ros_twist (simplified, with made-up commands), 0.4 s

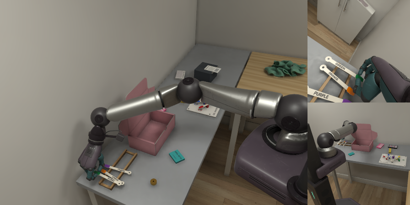R 553 448 38, 2 -5 -100, -31 95 -6, 3, tips 18 34 106, 19 59 107, 6 44 63, -10 42 56, -22 42 51. Base. Camera -85 689 840, 60 -53 -59, -69 -72 -5

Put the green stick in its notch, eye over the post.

twist: {linear: {x: -0.025, y: -0.049, z: 0.052}, angular: {x: 0.00, y: 0.00, z: -0.11}}
gripper: {position: 0.000}
thumb: {thumb_x: 0.000, thumb_y: 0.000, thumb_z: 0.000}
index: {index_x: 0.000, index_y: 0.000, index_z: 0.000}
middle: {middle_x: 0.000, middle_y: 0.000, middle_z: 0.000}
ring: {ring_x: 0.000, ring_y: 0.000, ring_z: 0.000}
little: {little_x: 0.000, little_y: 0.000, little_z: 0.000}
cmd_vel: {linear: {x: 0.000, y: 0.000}, angular: {z: 0.000}}
